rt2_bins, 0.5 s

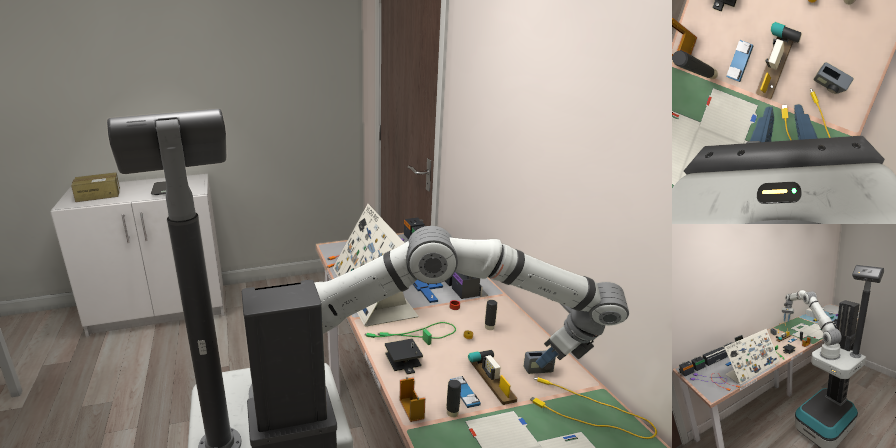R -74 -613 137, 41 21 -89, 45 -89 0, 30. Base. Camera -907 49 900, 90 -18 -39, -21 -98 -3

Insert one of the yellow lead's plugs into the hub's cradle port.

0 118 126 95 126 130 131 186 128 128 128
